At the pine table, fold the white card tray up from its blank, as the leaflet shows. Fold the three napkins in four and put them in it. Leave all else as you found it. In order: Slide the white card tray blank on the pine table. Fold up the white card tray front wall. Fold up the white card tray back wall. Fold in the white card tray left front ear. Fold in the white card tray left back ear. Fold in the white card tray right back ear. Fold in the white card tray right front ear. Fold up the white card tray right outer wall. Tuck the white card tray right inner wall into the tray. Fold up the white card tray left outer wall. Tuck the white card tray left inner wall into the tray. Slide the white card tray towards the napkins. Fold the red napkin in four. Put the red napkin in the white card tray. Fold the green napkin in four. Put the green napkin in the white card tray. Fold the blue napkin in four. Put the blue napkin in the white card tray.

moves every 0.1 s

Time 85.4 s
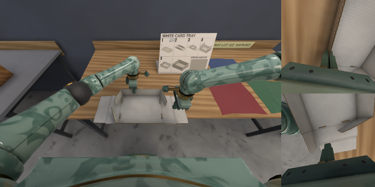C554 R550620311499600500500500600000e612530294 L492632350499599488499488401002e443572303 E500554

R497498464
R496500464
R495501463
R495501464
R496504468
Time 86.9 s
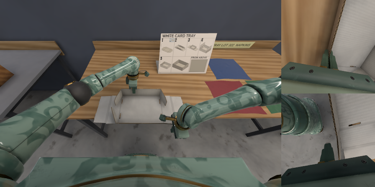C554 R547638285499600500500500600000e612549293 L492632350499599488500488401002e443572303 E500554

R503500504
R505499508
R507499512
R507500515
R505500518
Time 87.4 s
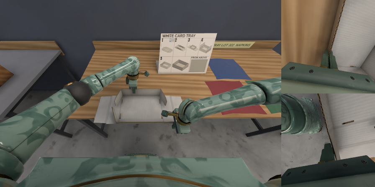C554 R551638292499600499500501600000e614547291 L492632350500599488500488401002e443572303 E500554

R503499521
R499499523
R494500524
R489499522
R486499520
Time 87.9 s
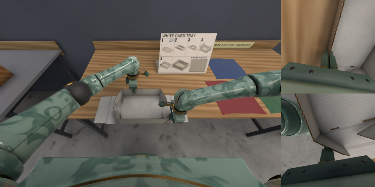C554 R548638304500600499500501600000e611545295 L492633350500599488500488401002e443572303 E500554

R484499517
R482499512
R480500508
R480500505
R481499501
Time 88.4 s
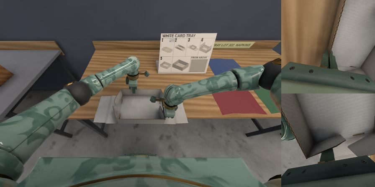C554 R539638309500600500500500600000e601546301 L492633350499599488499488401002e443572303 E500554

R482499499
R483500497
R485500495
R488499495
R491499495
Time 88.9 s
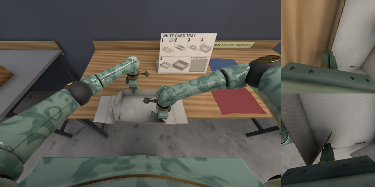C554 R530638308500600500500500600000e594547304 L492632350499599488499488401002e443572303 E500554

R494500495
R495500496
hold
hold
hold
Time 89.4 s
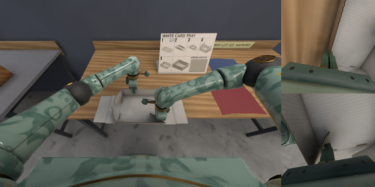C554 R528638306500600500500500600000e592548305 L492632350499599488499488401002e443572303 E500554

R504499501500501500500
R508498503
R515496504
R520495504
R524493501
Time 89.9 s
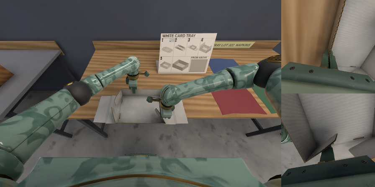C554 R535636308499600500501500600000e598546303 L492632350499599488499488401002e443572303 E500554

R527491497
R529489492
R528488489500501500500
R521490491498507501500
R513494495495513503500
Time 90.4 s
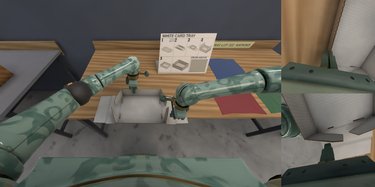C554 R549631305498600498508502600000e612541294 L492632350499599488499488401002e443572303 E500554

R510496497494516504500 L500500500
R509495498494516504500
R509495498494516504500
R509495498494516504500
R509495498494516504500
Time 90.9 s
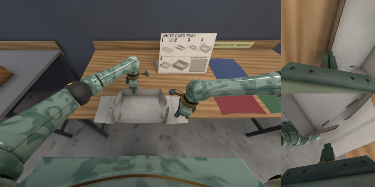C554 R553629303489599489535514593000e620540286 L492633350499599488499488401002e443572303 E500554

R509495497494515504500
R509495497494515504500
R509495498494516504500
R509495498494516504500
R509495498494516504500e510496486
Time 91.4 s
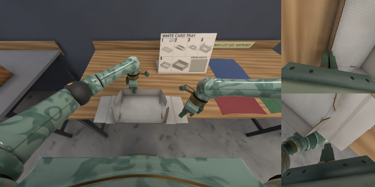C554 R559626302475595483562529573000e627540278 L492633350499599488499488401002e443572303 E500554

R509495498494516504500
R509495498495515504500
R509495498495515504500
R509495499494516504500
R509495499494516504500
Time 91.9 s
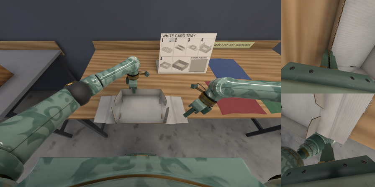C554 R564623302464592482577540550000e632539269 L492633350499599488499488401002e443572303 E500554

R509495498494515504500
R509498498495515505500
R509502498496515506500
R510506498498515507500
R511510499499515509500
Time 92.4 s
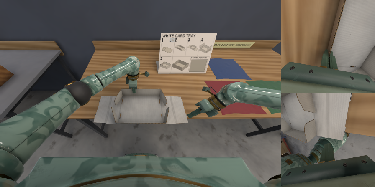C554 R569624301448585489582553520000e637541259 L492633350499599488500488401002e443572303 E500554

R512512499500515509500
R512513498500515509500
R512512498500515509500
R512511499500515509500
R512512499500515509500
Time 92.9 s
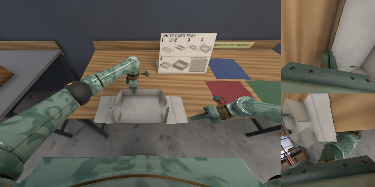C554 R576631300433574506574567497000e640544248 L492633350499599488499488401002e443572303 E500554

R512512499500514509500
R512511499500514509500
R511511500500513508500e500507491
R506510500501509506500e500509492
R501508499501505503500e499512494
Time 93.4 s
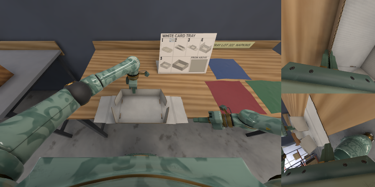C554 R580637300426564521562577482000e640547244 L492633350499599488499488401002e443572303 E500554

R500506499501503502500e499512493
R499505499501502502500e499512492
R499505500501502503500e498514494
R500506500501502503500e498513492
R500505500501502502500e498512492
